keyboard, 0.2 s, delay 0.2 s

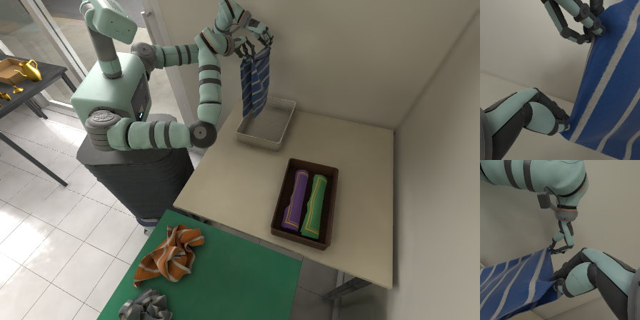R 6 442 831, 49 86 16, 51 -43 74, 0, tips 7 35 103, 18 37 104, 2 47 106. L 86 455 952, 48 87 9, -73 34 59, 0, tips 12 -32 105, 18 -43 106, 4 -43 106. Base. Camera 838, -5 79 61, 100 7 0

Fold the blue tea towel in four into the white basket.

-
